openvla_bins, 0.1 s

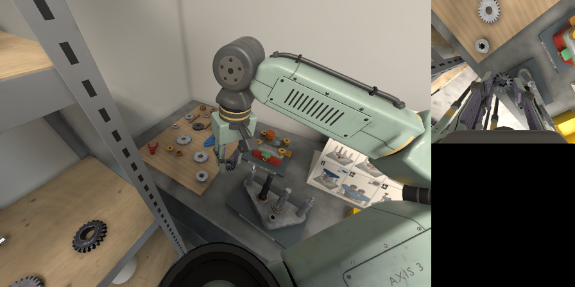R 37 45 432, -1 71 70, 93 -25 26, 37. Base. Head 3 44. Camera 492, 0 -72 -69

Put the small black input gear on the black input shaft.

145 128 119 127 121 121 62 128 128 128 128 128
